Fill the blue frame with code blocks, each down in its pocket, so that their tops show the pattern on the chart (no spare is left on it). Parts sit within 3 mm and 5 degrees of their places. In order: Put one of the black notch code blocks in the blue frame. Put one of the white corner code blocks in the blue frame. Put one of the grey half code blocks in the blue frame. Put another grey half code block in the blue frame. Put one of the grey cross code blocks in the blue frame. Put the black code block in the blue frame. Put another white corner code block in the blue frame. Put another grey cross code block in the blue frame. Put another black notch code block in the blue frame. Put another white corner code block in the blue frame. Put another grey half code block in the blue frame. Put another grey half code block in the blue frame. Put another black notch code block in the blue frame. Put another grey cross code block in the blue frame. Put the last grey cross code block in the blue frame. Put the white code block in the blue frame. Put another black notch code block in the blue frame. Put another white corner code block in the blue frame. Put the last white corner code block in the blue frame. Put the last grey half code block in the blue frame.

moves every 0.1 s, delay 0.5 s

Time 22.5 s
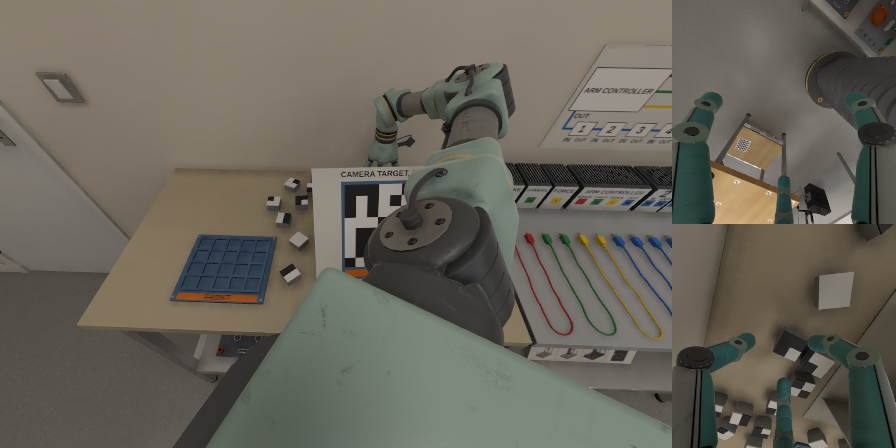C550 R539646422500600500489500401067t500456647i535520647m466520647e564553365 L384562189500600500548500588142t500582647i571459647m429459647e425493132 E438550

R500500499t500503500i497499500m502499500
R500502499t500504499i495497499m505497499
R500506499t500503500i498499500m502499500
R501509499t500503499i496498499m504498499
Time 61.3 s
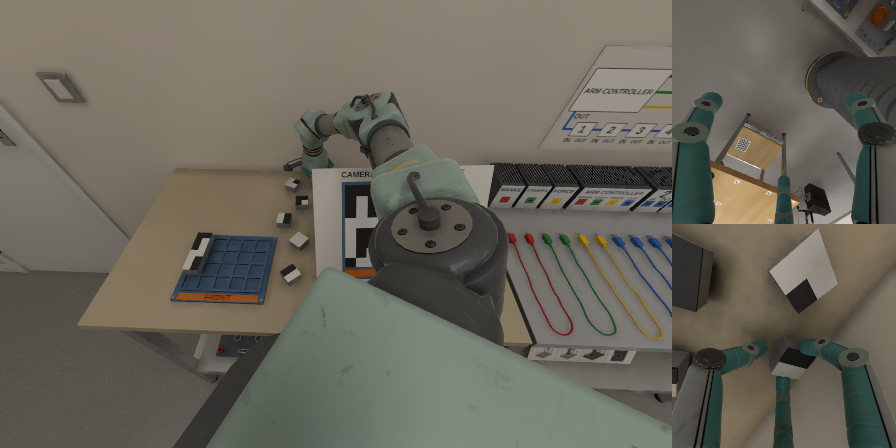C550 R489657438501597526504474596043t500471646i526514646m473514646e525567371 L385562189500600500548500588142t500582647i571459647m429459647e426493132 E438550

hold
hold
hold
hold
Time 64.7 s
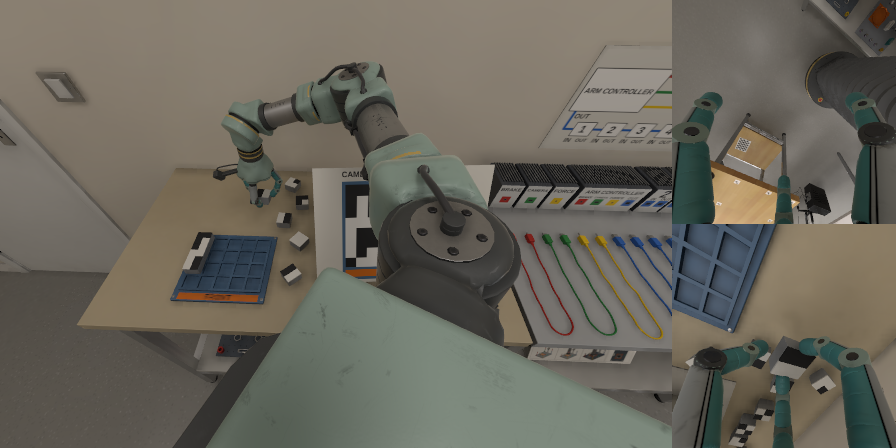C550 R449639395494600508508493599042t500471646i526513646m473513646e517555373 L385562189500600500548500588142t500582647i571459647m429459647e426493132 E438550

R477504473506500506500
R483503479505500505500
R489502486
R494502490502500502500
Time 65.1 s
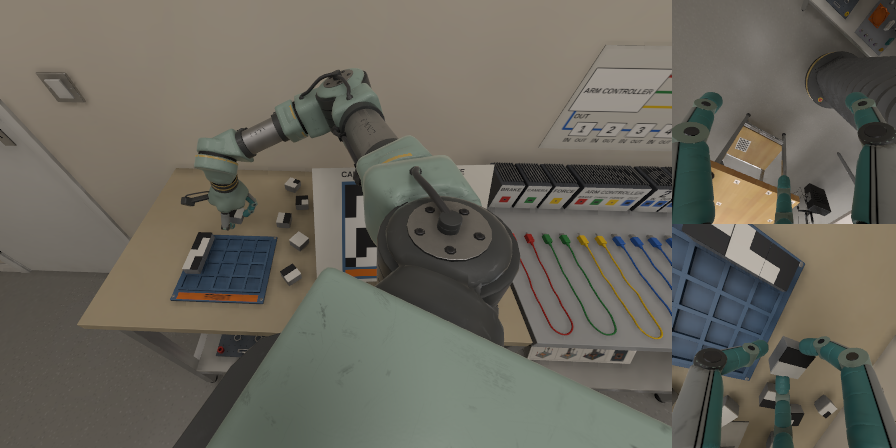C550 R433641378482596521511481598042t500471646i526513646m473513646e510557372 L385562189500600500548500588142t500582647i571459647m429459647e426493132 E438550

R497500495
R499500497501500501500
hold
hold
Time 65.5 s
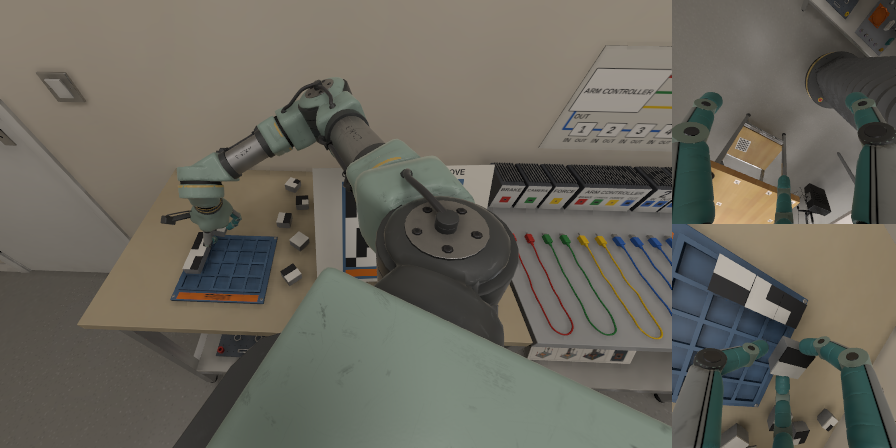C550 R425643369475593528512475596042t500471646i526513646m473513646e503560370 L385562189500600500548500588142t500582647i571459647m429459647e426493132 E438550

hold
hold
hold
hold
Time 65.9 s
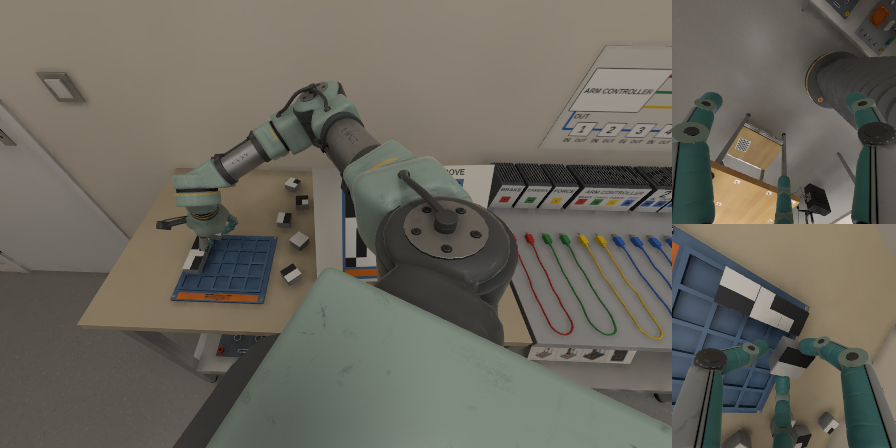C550 R423643368474592529513473596042t500471646i526513646m473513646e501561369 L385562189500600500548500588142t500582647i571459647m429459647e426493132 E438550

R502499501
hold
hold
hold
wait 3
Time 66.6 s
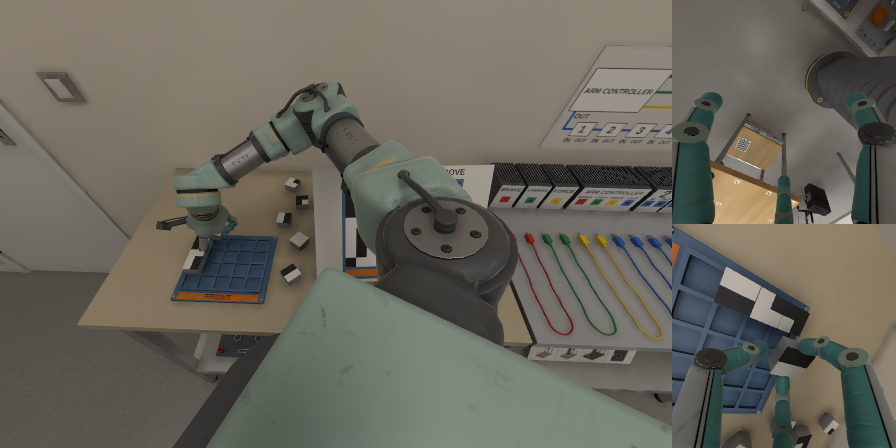C550 R423643368474592529513473596042t500471646i526513646m473513646e501561369 L385562189500600500548500588142t500582647i571459647m429459647e426493132 E438550

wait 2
R501504500
R502510500
R501516499
R501517499
R499515499
R500511500
R500508500
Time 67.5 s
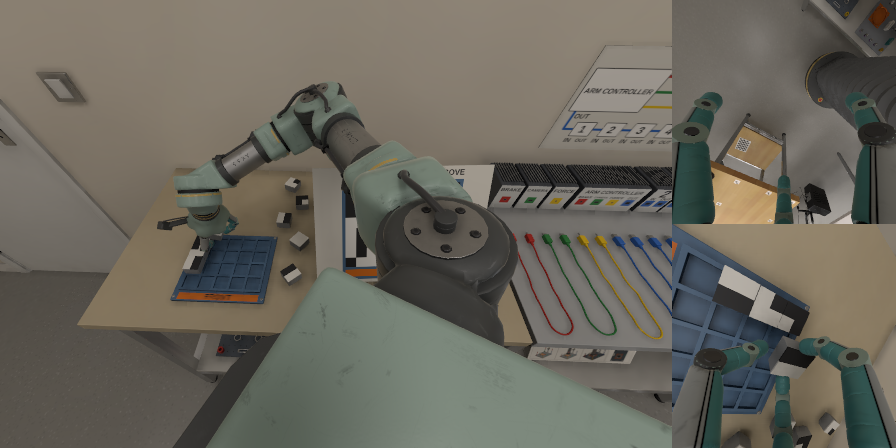C550 R423644368474592529513474596042t500471646i526513646m473513646e501561369 L385562189500600500548500588142t500582647i571459647m429459647e426493132 E438550

R500505500
R501504500
R501504499
R502503499
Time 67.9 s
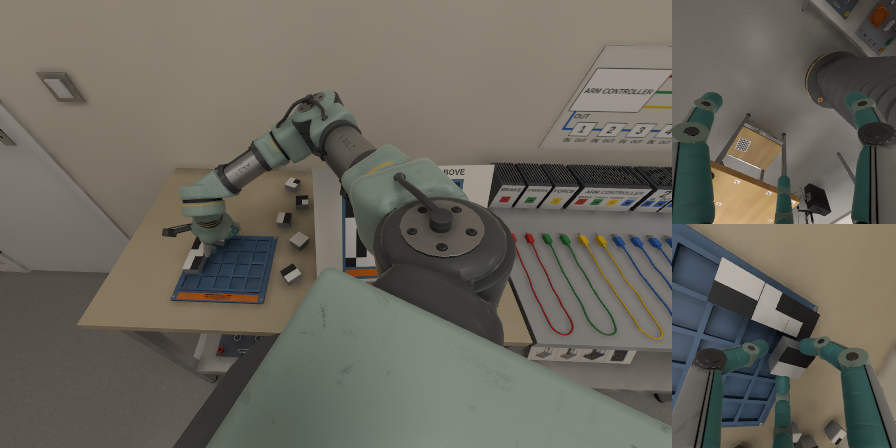C550 R423650368474592529513473596042t500471646i526513646m473513646e500565368 L385562189500600500548500588142t500582647i571459647m429459647e426493132 E438550

Rm504500499
R502500499i497501500m503501500
R502500499t500496500i501503500m498503500
Rt500491501i506506501m494506501
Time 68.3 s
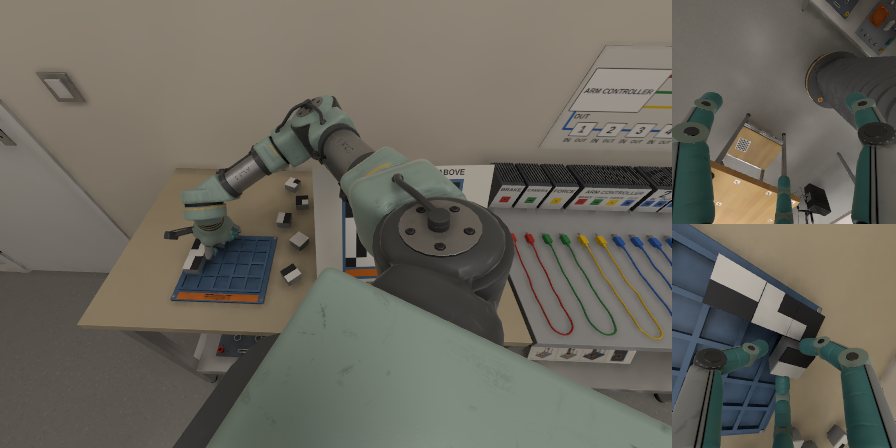C550 R423653368474592529513473596042t500471646i526513646m473513646e499567368 L385562189500600500548500588142t500582647i571459647m429459647e426493132 E438550

Ri506506501m493505501
Ri505504500
Rm498501500
hold
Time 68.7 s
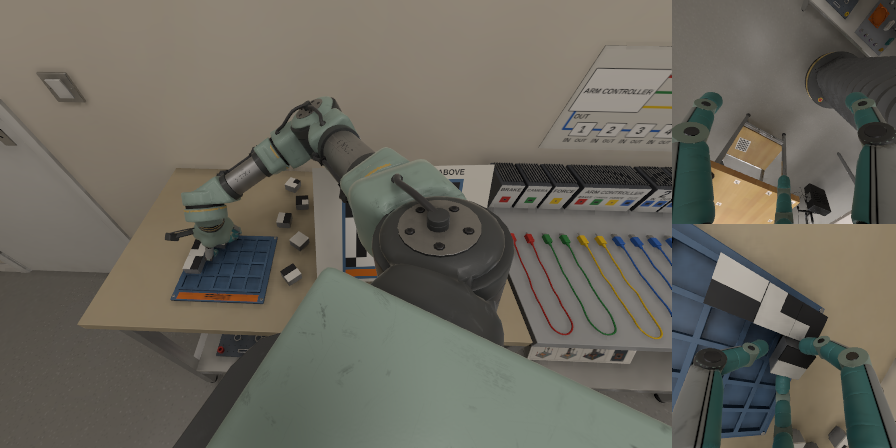C550 R423654368474592529513473596043t500471646i527513646m474513646e499567368 L385562189500600500548500588142t500582647i571459647m429459647e426493132 E438550

hold
hold
R501494500
R501489499
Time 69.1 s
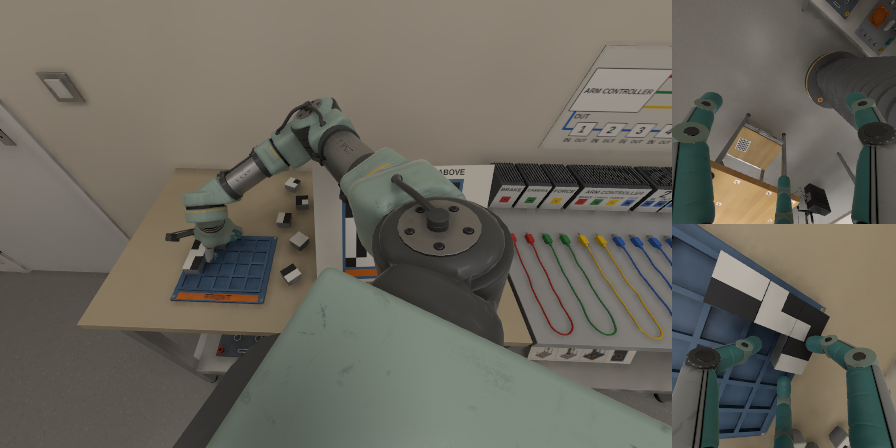C550 R423654367474592529513473596059t500463647i532519647m467519647e499568367 L385562189500600500548500588142t500582647i571459647m429459647e426493132 E438550

R501482499
R502478500
R508478503499500499500
R516481508497499497500
R527484513495498495500
R536486518493498493500
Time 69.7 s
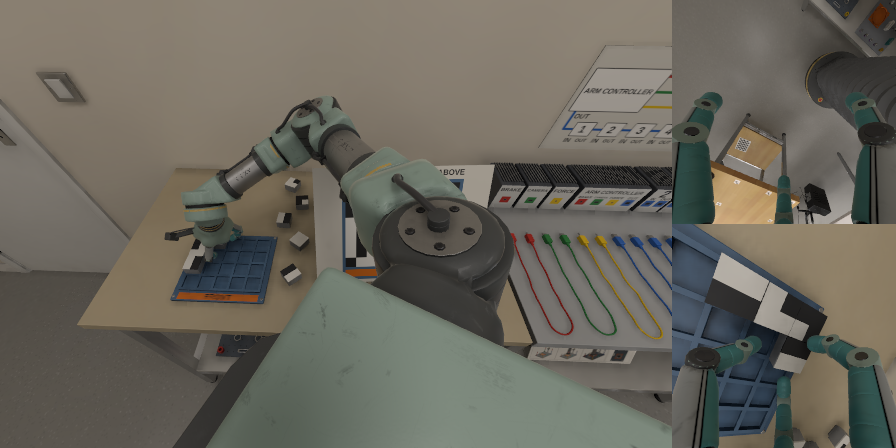C550 R423652367474592529513473596060t500463647i533519646m467519647e499567368 L385562189500600500548500588142t500582647i571459647m429459647e426493132 E438550

R546488524492498492500
R554490528490497490500
R562493531489497489500
R566495533488496488500
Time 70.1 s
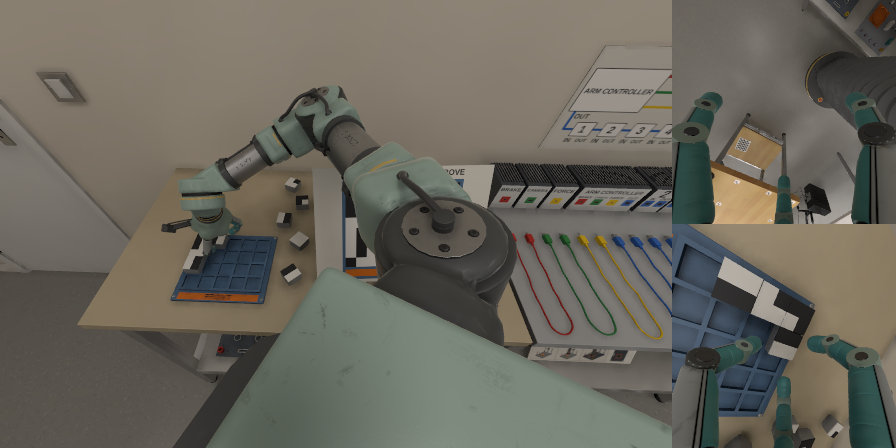C550 R425646368475593528512474596060t500463647i533519646m467519647e502562369 L385562189500600500548500588142t500582647i571459647m429459647e426493132 E438550

R569497534488496488500
R569499535488496488500
R569502534492496492500
R569505534496496496500
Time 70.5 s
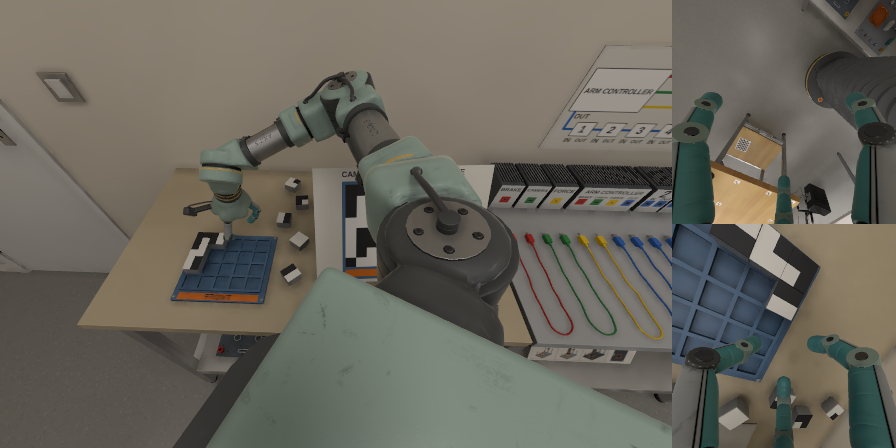C550 R440642376483597519507482598060t500462647i533519646m467519647e515557372 L385562189500600500548500588142t500582647i571459647m429459647e426493132 E438550

R566507531499497499500
R561508528500497499500
R552508524500497499500
R544507520
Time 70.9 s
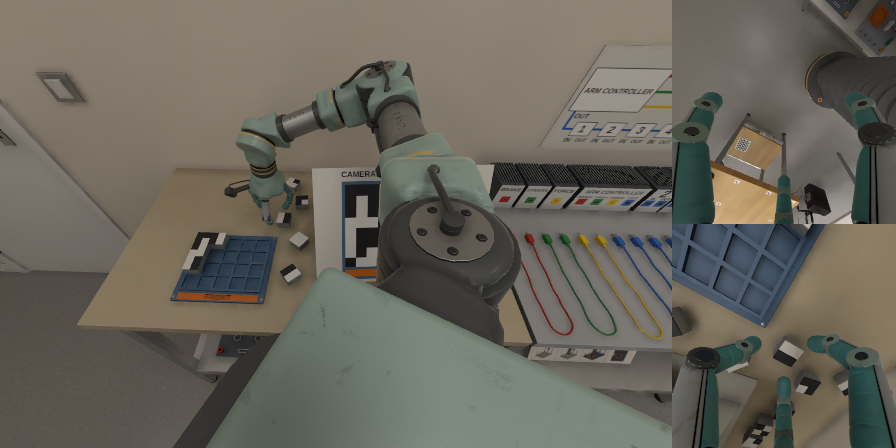C550 R463641387496600504501496600060t500462647i533519646m467519647e529554373 L385562189500600500548500588142t500582647i571459647m429459647e426493132 E438550

R534506516500498500500
R526505512
R518503508
R512502505501499500500
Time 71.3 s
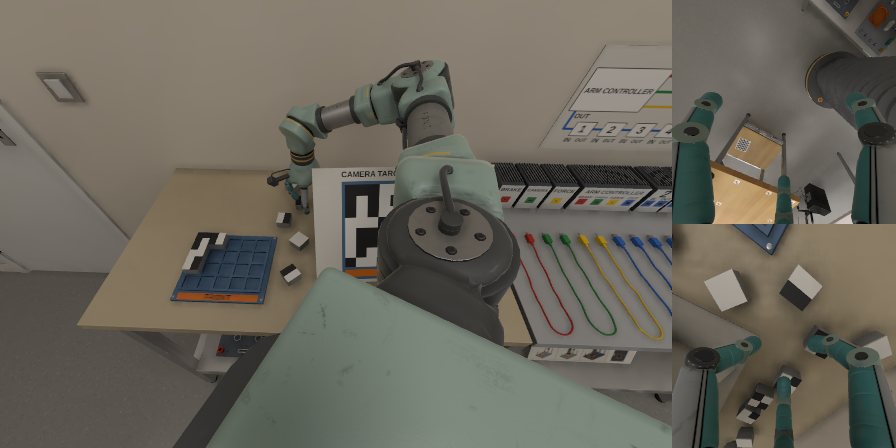C550 R486644398499600500497500600060t500462647i533519646m467519647e544554371 L385562189500600500548500588142t500582647i571459647m429459647e426493132 E438550

R507500502
hold
R502498500500500500500
R501498499
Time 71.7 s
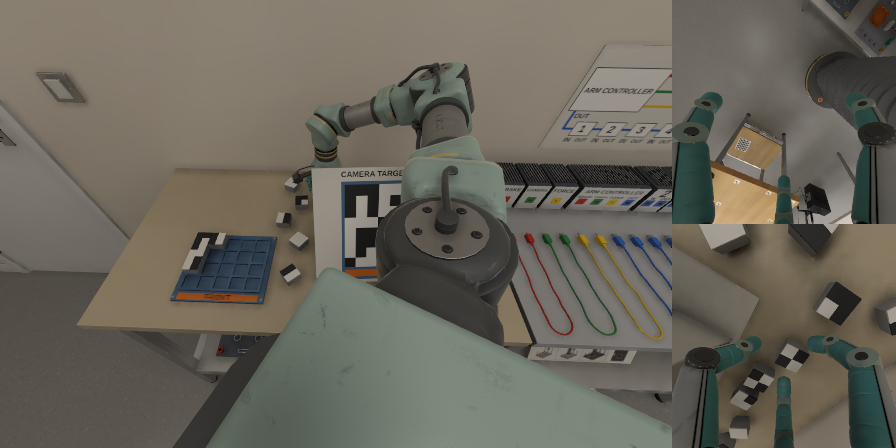C550 R499647404500600499495500600060t500462647i533519646m467519647e551554370 L385562189500600500548500588142t500582647i571459647m429459647e426493132 E438550

hold
hold
hold
hold
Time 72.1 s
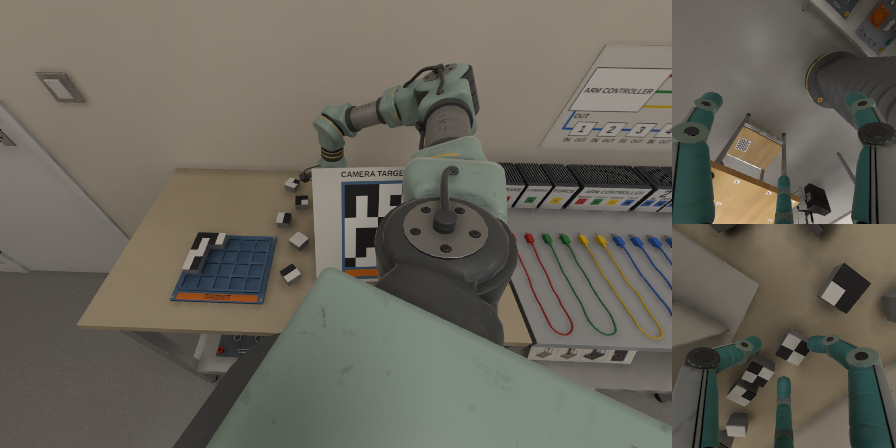C550 R502647406500600500494500600060t500462647i533519646m467519647e553554369 L385562189500600500548500588142t500582647i571459647m429459647e426493132 E438550

hold
R500498498
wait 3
R500505499
R500511500
R500517500
R501518499t500502500i498499500m501499500
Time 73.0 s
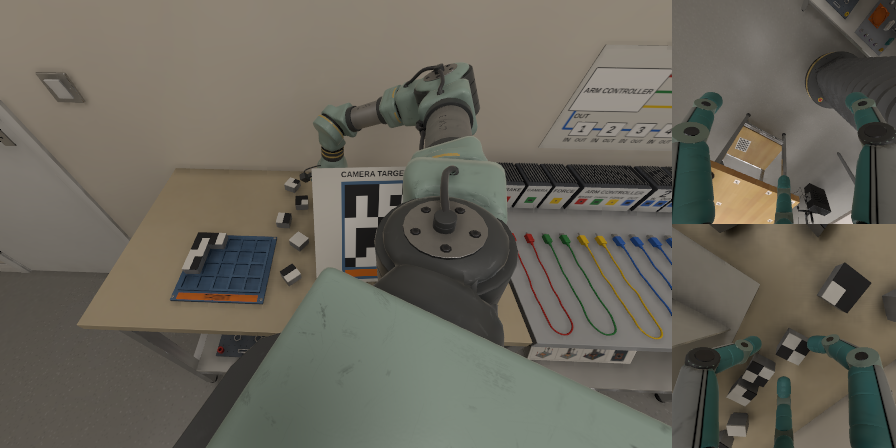C550 R503647406500600500494500600060t500462647i533519646m467519647e553554369 L385562189500600500548500588142t500582647i571459647m429459647e426493132 E438550

R500515499t500504499i496498499m505497499
R501511499t500504500i498499500m503498500
R501506499t500502500i499499500m502499500
Rt500504499i496497499m504498499
R500500499t500504500i497498500m504498500
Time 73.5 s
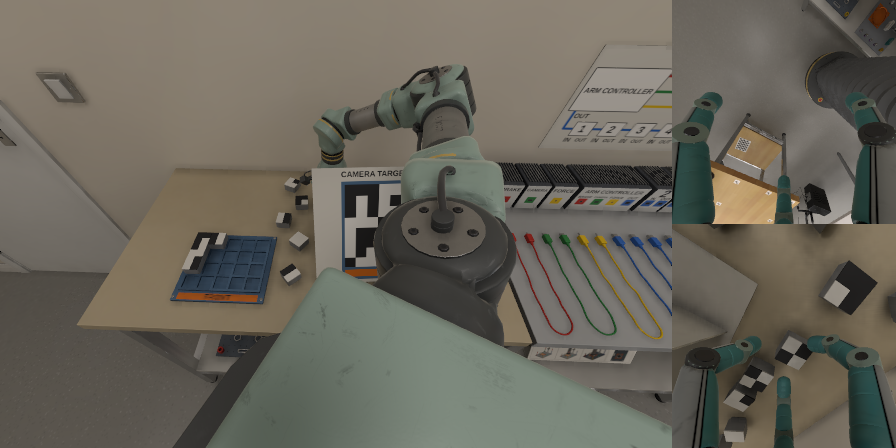C550 R502651406500600500494500600060t500462647i533519646m467519647e551555370 L385562189500600500548500588142t500582647i571459647m429459647e426493132 E438550

Rt500504500i497498500
R500499500t500503501i497499501m503498501
R500498500t500503500i497499501m499501500
R500496500t500501500i499500500m502499500
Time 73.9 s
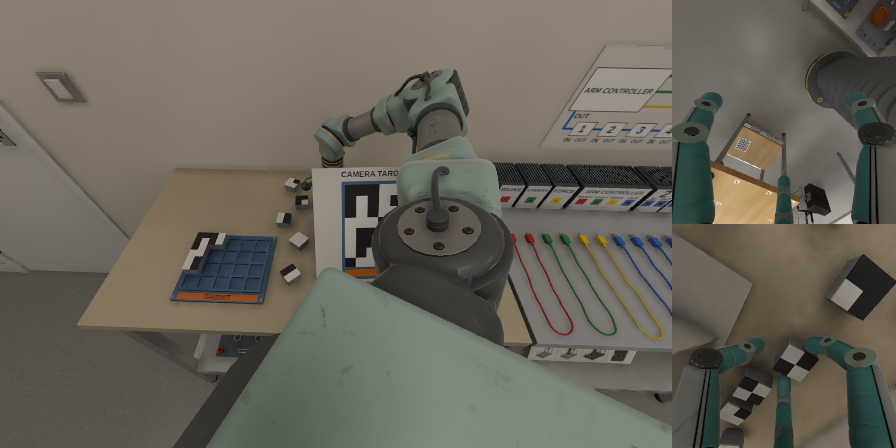C550 R503656406500600500494500600053t500466647i531518646m470517646e549557370 L385562189500600500548500588142t500582647i571459647m429459647e426493132 E438550

R501492500t500503499i496498499m506497498
R501483499i496498498
R501474499t500504499i494497498m507497498
R500468499
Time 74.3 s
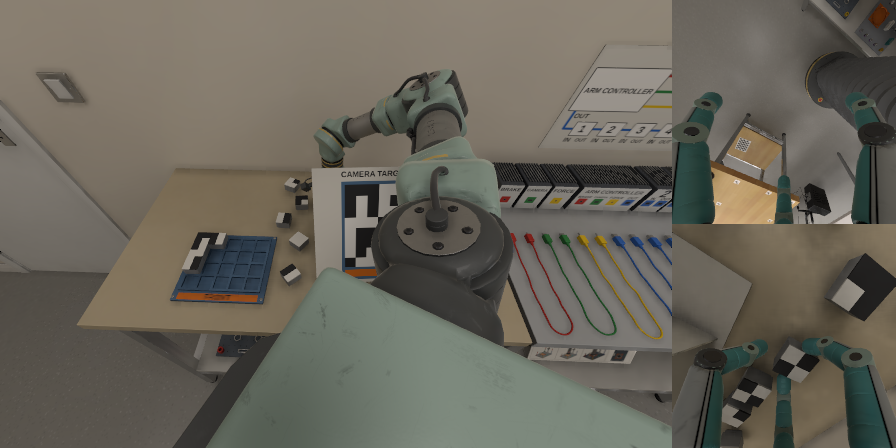C550 R502656406500600500494500600045t500471646i528516646m474515647e548557370 L385562189500600500548500588142t500582647i571459647m429459647e426493132 E438550

R501468499
R500477499
R501488499
hold
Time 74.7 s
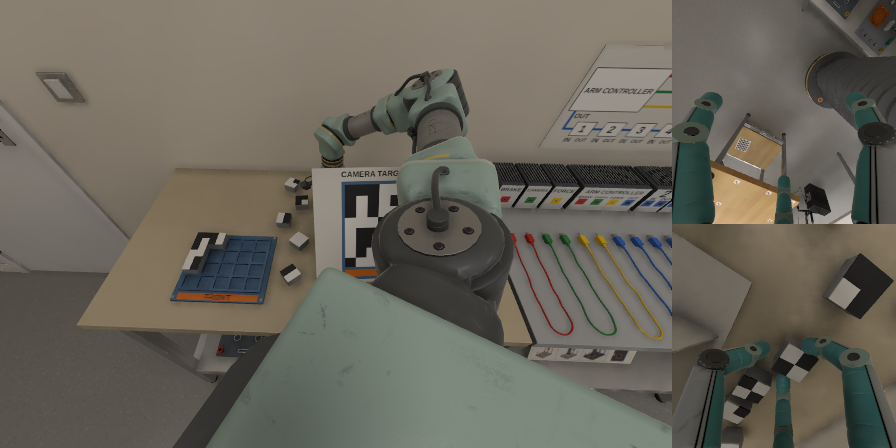C550 R503654406500600500494500600041t500474646i527515646m475513646e549557370 L385562189500600500548500588142t500582647i571459647m429459647e426493132 E438550

hold
R492496495
R484494491
R471491485500501500500e482496506
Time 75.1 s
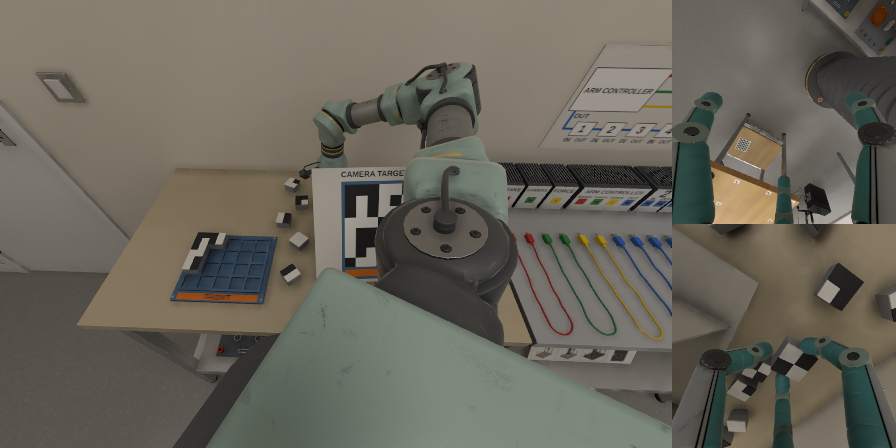C550 R503644407500600500494500600039t500476645i527514646m475512646e553554369 L385562189500600500548500588142t500582647i571459647m429459647e426493132 E438550

R463491481
R452489474500502500500
R445489468500502500500
R438490462500503500500
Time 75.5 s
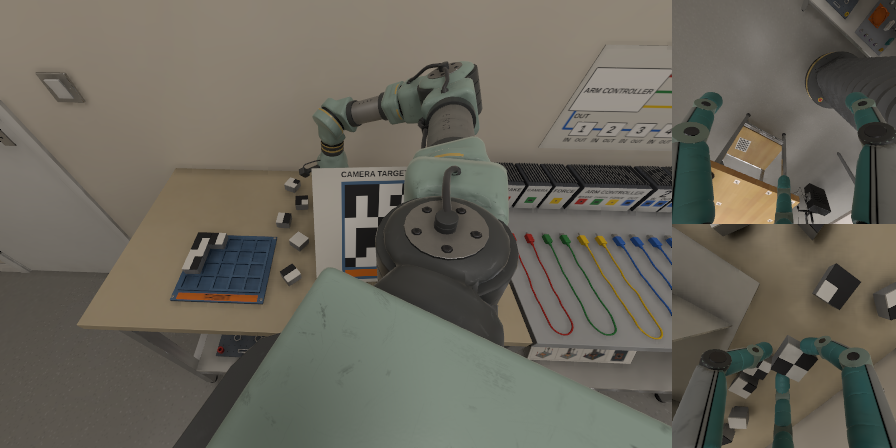C550 R502644406500600500494500600039t500476645i527514646m475512646e553553369 L385562189500600500548500588142t500582647i571459647m429459647e426493132 E438550

R434491458500503500500
R433494454501503503500
R434496452501503507500
R435499451500503511500
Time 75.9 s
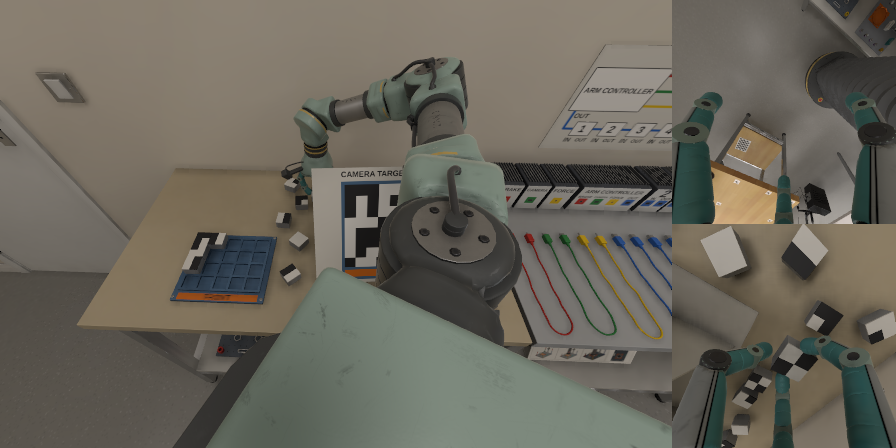C550 R490641401500600500495500600039t500476645i527514646m475512646e547552371 L385562189500600500548500588142t500582647i571459647m429459647e426493132 E438550

R436501452500502513500
R440504455500502514500
R446505458500502513500
R453506464500502511500
